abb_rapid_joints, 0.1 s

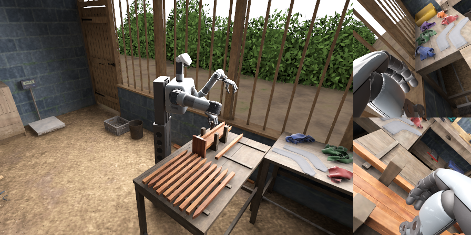R joints 82 34 -100 141 47 -107 151, 349 4 980, 0 1 -100, 91 -42 0, 31, tips 17 23 124, 26 70 125, 6 71 124, -15 71 121. L joints 8 37 28 136 53 -100 6, 478 378 1169, 19 -4 -98, -96 18 -20, 32, tips 17 -23 123, 26 -71 125, 6 -71 124, -15 -72 121. Torso joints 727. Base. Camera 460 -1590 1815, -24 87 -44, 96 27 0
T_ROB_R: MoveAbsJ [81.7,34.4,-99.9,141.0,47.2,-106.7,150.6], vmax, fine, tool0;
T_ROB_R: g_MoveTo 30.7;
T_ROB_R: Set_thumb [16.5,23.0,123.6];
T_ROB_R: Set_index [25.6,69.9,124.5];
T_ROB_R: Set_middle [5.6,70.5,123.9];
T_ROB_R: Set_ring [-14.7,70.8,121.0];
T_ROB_L: MoveAbsJ [8.2,37.5,27.9,135.7,52.6,-99.6,6.3], vmax, fine, tool0;
T_ROB_L: g_MoveTo 32.0;
T_ROB_L: Set_thumb [16.6,-22.6,123.3];
T_ROB_L: Set_index [25.7,-70.9,124.6];
T_ROB_L: Set_middle [5.6,-71.2,124.1];
T_ROB_L: Set_ring [-14.8,-72.0,121.1];
Set_torso [726.6];
Set_base [0.0,0.0,0.0];

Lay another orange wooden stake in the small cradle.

T_ROB_R: MoveAbsJ [84.6,41.6,-93.7,141.2,52.7,-104.8,143.6], vmax, fine, tool0;
T_ROB_R: g_MoveTo 30.9;
T_ROB_R: Set_thumb [16.7,23.0,123.8];
T_ROB_R: Set_index [25.6,71.0,124.5];
T_ROB_R: Set_middle [5.6,71.1,123.9];
T_ROB_R: Set_ring [-14.6,70.8,120.9];
T_ROB_L: MoveAbsJ [8.5,37.7,27.8,135.5,52.7,-99.8,6.5], vmax, fine, tool0;
T_ROB_L: g_MoveTo 32.2;
T_ROB_L: Set_thumb [16.7,-22.2,123.3];
T_ROB_L: Set_index [25.3,-71.2,124.7];
T_ROB_L: Set_middle [5.6,-71.4,124.2];
T_ROB_L: Set_ring [-15.2,-72.3,121.2];
Set_torso [724.4];
